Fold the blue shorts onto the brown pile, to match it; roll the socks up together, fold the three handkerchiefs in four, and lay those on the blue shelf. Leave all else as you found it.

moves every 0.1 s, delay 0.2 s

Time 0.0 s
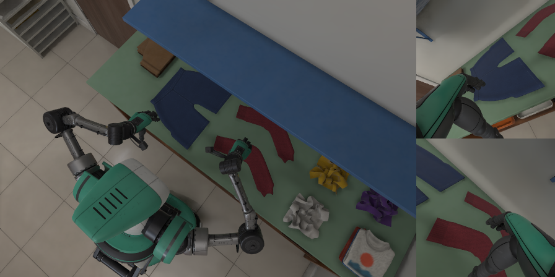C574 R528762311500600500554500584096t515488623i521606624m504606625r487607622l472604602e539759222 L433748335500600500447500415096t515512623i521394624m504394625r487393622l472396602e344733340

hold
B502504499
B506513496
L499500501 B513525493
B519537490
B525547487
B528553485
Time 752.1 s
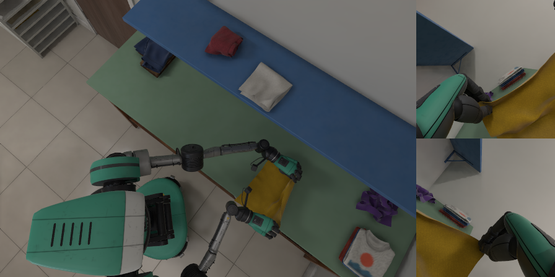C574 R572778229564569466561427468000t513542624i520548625m504547625r487546621l472549609e482777180 L597779281556568453448573544000t514459625i520450625m504450627r487453622l472451609e481744302

R491504506 L498505502e494513510
R489504508 L497505502501500501500
R488505509501500500500 L497507503e496507506
R488505509 L497506503e497505503
R488505509501500501500 L497507504e496507505
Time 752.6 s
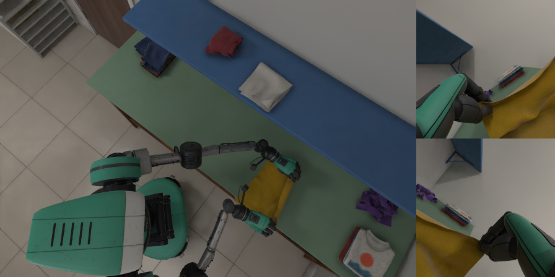C574 R568780232564569466561427468000t513542624i520548625m504547625r487546621l472549609e481778181 L597781282555569454447572545000t514459625i520450625m504450627r487453622l472451609e479749306

R487505509 L496505503500500501500e495509508
R487506509500501501500 L495506503e494510509
R488505509500501501500 L495504503501500501500
R488505509 L495505504
R488506508501500501500 L495505503
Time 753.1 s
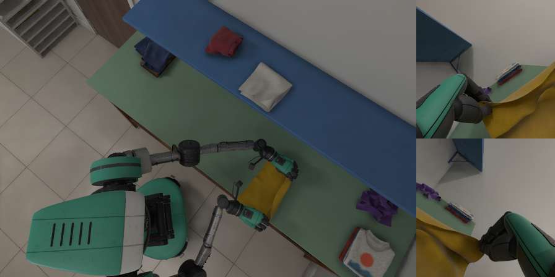C574 R561784237563570466562428467000t513542624i520548625m504547625r487547621l472549609e479780185 L595785284555570454446571545000t514459625i520450625m504450627r487453622l472451609e476754310

R488506508 L495505504500500501500
R487506509501500502500 L494505504501500501500
R487505509 L494504505
R488504509 L493504505501500501500
R488504509500500501500 L493504505
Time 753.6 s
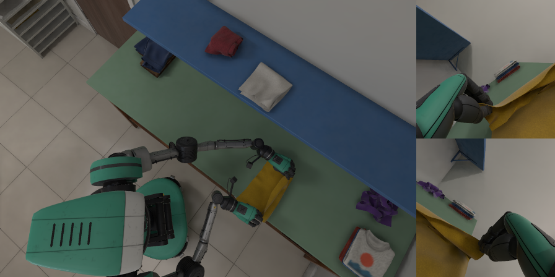C574 R555787241562572467563430466000t513542624i520548625m504547625r487546621l472549609e477782187 L593787286554572455445570546000t514459625i520450625m504450627r487453622l472451609e474757314

R488505509501500502500 L492504505501500501500
R488505509e498501505 L490505506
R488504509501500501500 L490504507501500501500
R488504509501500501500 L490504507
R487504510501500502500 L489503507501500501500
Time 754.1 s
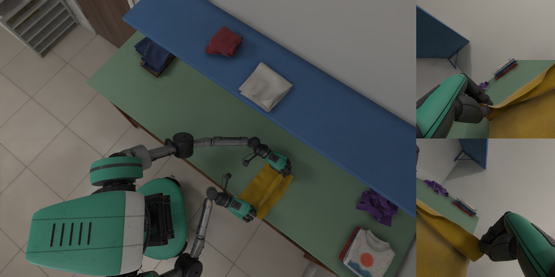C574 R549789246560573468564432466000t513542624i520548625m504547625r487546621l472549609e475783190 L588790289553573457444568547000t514459625i520450625m504450627r487453622l472451609e469761319

R487504509 L488504508501501502500
R487504509500500501500 L489503509
R488505509500500501500 L489503508500500501500
R488505509501500502500 L489504507501500501500
R488504509 L489504508501500501500
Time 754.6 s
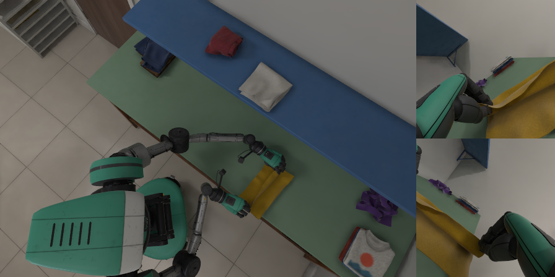C574 R543792251559575469566434465000t513542624i520548625m504547625r487546621l472549609e473784193 L583792294551575458442566548000t514459625i520450625m504450627r487453622l472451609e464763326

R487504510501500501500 L489504508501500501500
R487504509501500501500e502497506 L489503508501500501500
R488504509501500502500e506494504 L489503508
R490503508e506494504 L489503507500500501500
R490503507e503496505 L491503506500500501500
